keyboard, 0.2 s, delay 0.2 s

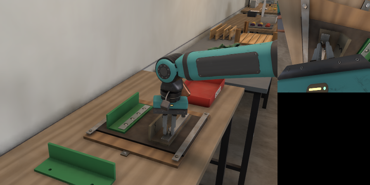R 106 508 863, 0 100 0, -100 0 6, 15. Camera 1402, 0 39 92, 100 -1 0

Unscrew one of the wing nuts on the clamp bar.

> q7 x14
